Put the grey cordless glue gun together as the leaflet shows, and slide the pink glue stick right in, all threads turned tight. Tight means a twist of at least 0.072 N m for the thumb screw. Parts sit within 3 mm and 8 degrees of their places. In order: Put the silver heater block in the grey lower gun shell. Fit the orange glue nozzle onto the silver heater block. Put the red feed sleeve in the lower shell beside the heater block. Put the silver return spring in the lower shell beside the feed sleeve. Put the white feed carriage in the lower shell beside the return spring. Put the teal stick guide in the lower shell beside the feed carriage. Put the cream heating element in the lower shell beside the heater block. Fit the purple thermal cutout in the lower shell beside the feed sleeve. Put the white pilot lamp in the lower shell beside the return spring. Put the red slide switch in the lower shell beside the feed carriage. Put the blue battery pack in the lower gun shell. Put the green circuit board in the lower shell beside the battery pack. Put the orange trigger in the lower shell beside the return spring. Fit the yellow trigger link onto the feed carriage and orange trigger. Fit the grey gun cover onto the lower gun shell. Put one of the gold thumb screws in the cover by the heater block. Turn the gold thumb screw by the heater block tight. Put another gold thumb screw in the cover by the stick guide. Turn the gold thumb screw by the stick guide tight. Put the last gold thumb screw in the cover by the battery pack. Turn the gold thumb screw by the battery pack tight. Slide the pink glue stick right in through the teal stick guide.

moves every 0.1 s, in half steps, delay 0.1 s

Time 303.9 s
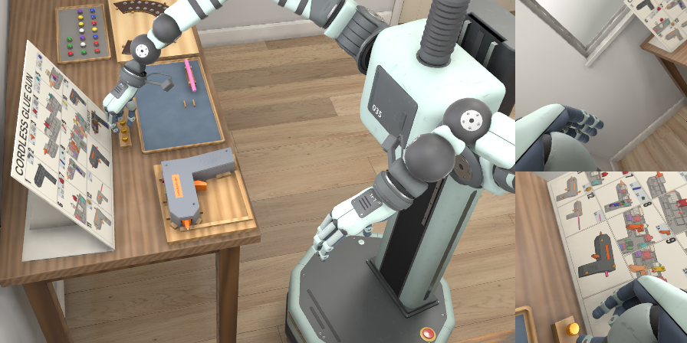C547 R430761525501600501427502432012t512521605i513557605m506536563r492534556e503675565 L543698400495600504594504535076t513505605i518417605m503416605r490416602e631661390

R502532500 L451500596510528520500t500495500i500505500m500505500r500505500e458512486
R502516500t500503500i500498500 L451500598508528520500t500495500i500505500m500505500r500505500e458504492
Rt500506500i500495500 L451498596508526522500t500495500i500505500m500505500r500505500e456496498
Rt500506500 L451498598508526522500t500495500i500505500m500505500r500505500
R502498502t500505500i500495500 L451500598506526522500t500495500i500505500m500505500r500505500
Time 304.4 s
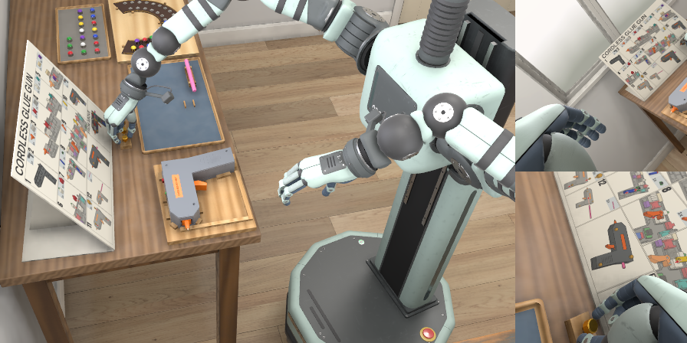C547 R430768525501600501427502432009t512524605i513555605m506536563r492534556e501680564 L529698426480597514597518513060t513497604i518425605m504424605r490424602e621662387

Rt500505500i500495500 L451502598506526522500t500495500i500505500m500505500r500505500
Rt500503500 L451500598504526522500t500495500i500505500m500505500r500505500
Rt501505498i501495498m500500499r500500499 L451500596504526524500t500495500i500505500m500505500r500505500
Rt501510496i502490496m500500497r500500497 L449500596504526524500t500495500i500505500m500505500r500505500
Rt502515494i503486494 L449500596502524524500t500496500i500505500m500505500r500505500e418506519
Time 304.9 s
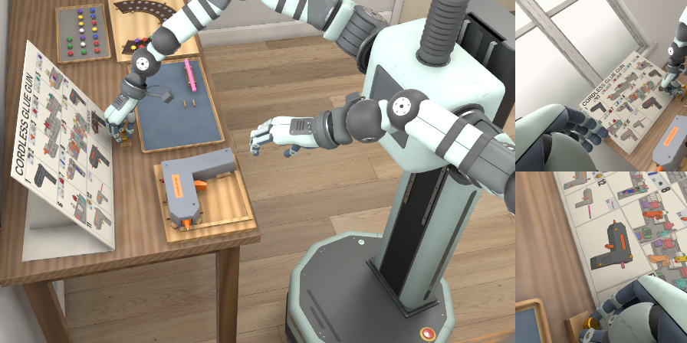C547 R430768525501600501427501432003t512528605i513551606m506536563r492534556e501679564 L515698452466591524593537491045t513490604i517433605m504432605r490432602e606658391

Rt501514495i502487495m500500497 L451500598502524526500t500496500i500505500m500505500r500505500
Rm500500497r500500498 L451500596502524526500t500496500i500505500m500505500r500505500
Rt501509497i501491497r500500498 L451500596500524526500t500496500i500505500m500505500r500505500
Rt501506499i501495499m500500497r500500498 L451500596500522526500t500496500i500505500m500505500r500505500
Rr500500498 L451502598500522528500t500496500i500505500m500505500r500505500
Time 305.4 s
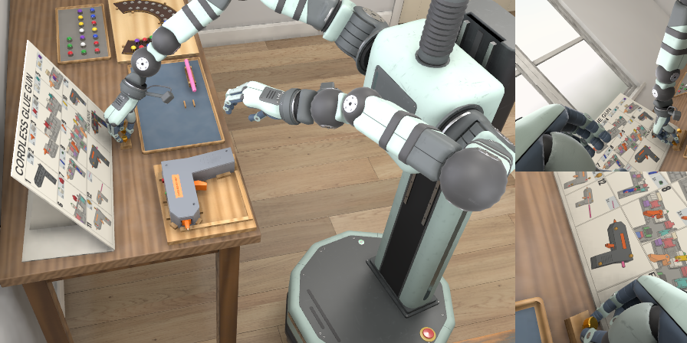C547 R430768525501600501427502432002t512529604i513550605m506536558r492534552e501680564 L501699478454582534578556473031t513484604i517441605m504439605r490440602e584660398

Rm500500498r500501498 L453508594500520528500t500496500i500505500m500505500r500505500
R504498498t501506498m500501498 L459530582498518524500t500496500i500505500m500505500r500505500e420554537
L468550568498514520500t500495500i500506500m500505500r500505500
L480566540500510514500t500495500i500506500m500505500r500505500
L494572518t500495500i500506500m500505500r500505500
